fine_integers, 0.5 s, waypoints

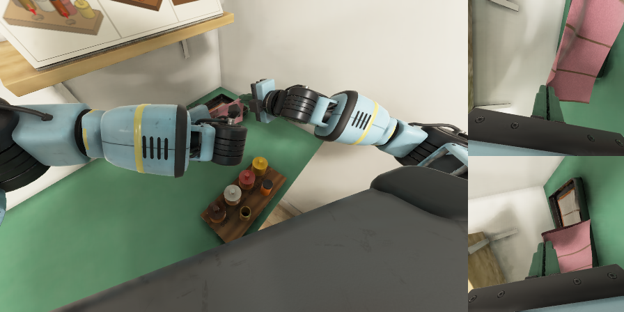R 623 -204 169, 87 32 -38, -36 -12 -92, 2. L 563 -9 173, 86 31 -40, -37 -13 -92, 2. Base. Head -19 54. Camera 196 -24 483, 55 -19 -81, -32 -95 0
62305,-20443,16913,-16761,11807,-7727,201,56278,-889,17325,-16913,11875,-7785,197,0,0,0,-3300,9478

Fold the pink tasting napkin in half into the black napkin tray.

62304,-20449,16914,-16755,11811,-7728,296,56273,-889,17324,-16907,11877,-7784,292,-5,14,2,-3300,9478
